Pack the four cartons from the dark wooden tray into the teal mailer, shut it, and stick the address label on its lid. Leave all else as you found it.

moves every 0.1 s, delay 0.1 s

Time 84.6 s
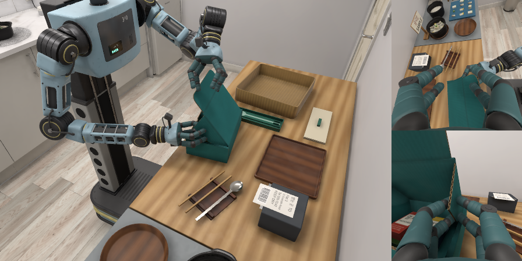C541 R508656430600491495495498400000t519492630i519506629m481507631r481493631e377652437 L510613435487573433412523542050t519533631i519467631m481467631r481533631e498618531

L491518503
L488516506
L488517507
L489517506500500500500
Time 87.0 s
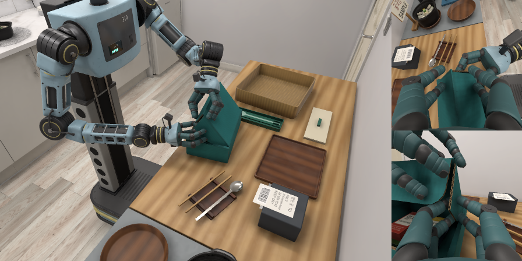C541 R508656429599491495495498400000t518492630i519506630m481507631r481493631e377652437 L509639434489574434414526544038t519527631i519473631m481472631r481540631e493629537

hold
Lr500490499
hold
Rt500509496i500494498m500489495r500515492
R497500502t500502499i500499499m500497499r500504498
R493500503t500498500i500502500m500502500r500498500
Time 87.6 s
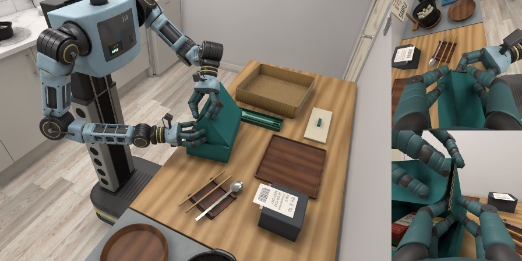C541 R508656429599491495495498400000t518492630i519506630m481507631r481493631e377652437 L509639434489574434414526544029t519524630i519478630m481472631r481538631e493629537

R483501507t500496500i500504500m500504500r500496500e485496497
R472502510t500493500i500506500m500508500r500492500e475492498
R462503512t500489500i500511500m500511499r500489500e466487496
R459503506t500490500i500508501m500509499r500491500e464483491 L499502501499500499500
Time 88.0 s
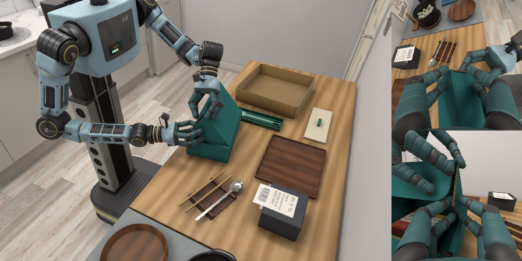C541 R504656431599491495495498400006t518488630i519511630m481512632r481490631e373651437 L509639434489574434414526544029t519524630i519478630m481472631r481538631e493629537

R463502491t500496501m500504500e469479477 L497505501498500496500
R469502475501500499500m500501500r500498500e476477468 L495509502497500493500
R476501463504502498500e484478467 L492513503497500490500
R482501459507505496500t500501500i500501500e490483476 L491516503496499487500
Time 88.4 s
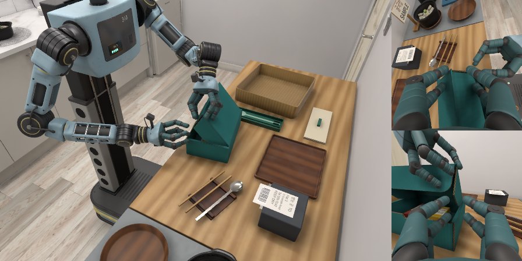C541 R491657430600491495495499400022t518480631i519518631m481520631r481481631e362644432 L508640435492573433415530544029t519524630i519478630m481472631r481538631e492631539

R488499461512508494500e496493489 L490517503495500486500
R493499464515510492500e500501501 L491518504495500486500
R495500467517511492500e503507509 L491518504495500486500m500506499
R496500469518512491500e505509513 L491519504495500486500
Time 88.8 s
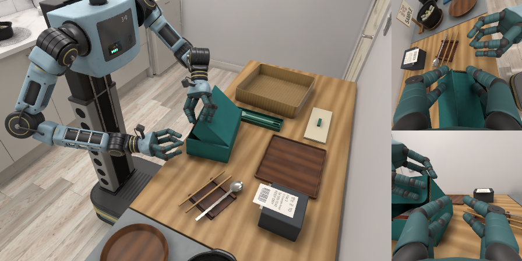C541 R486657416598487487489511401022t518481631i519519631m481520631r481481631e360640425 L505645436503570429421545542029t519524630i519479630m481473631r481538631e490635544

R496500471519512491500 L491519503495500486500
R496500473519512490500 L492518503496500486500r500492500
R496501475519512490500 L494516503496500488500
R495502479517510491500 L496512503497500491500
